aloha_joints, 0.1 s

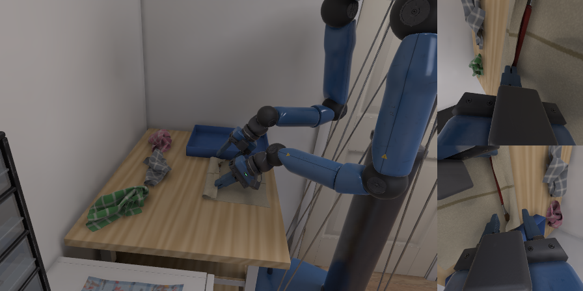R joints -26 -21 117 -20 -66 -55, 416 -129 63, 59 -6 -80, 80 -8 60, 51. L joints -49 -12 95 -46 -50 -28, 439 -8 25, 80 -8 -60, -60 6 -80, 2. Torso joints 780. Base. Camera 480 828 583, -3 -90 -44, -100 0 6
[-0.848, -0.204, 1.666, -0.795, -0.868, -0.483, 0.02, -0.455, -0.360, 2.051, -0.349, -1.149, -0.959, 0.54, 0.780, 0.000, 0.000, 0.000]

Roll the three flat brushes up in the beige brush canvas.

[-0.848, -0.204, 1.666, -0.796, -0.867, -0.482, 0.00, -0.399, -0.276, 2.042, -0.241, -1.310, -1.067, 0.57, 0.780, 0.000, 0.000, 0.000]
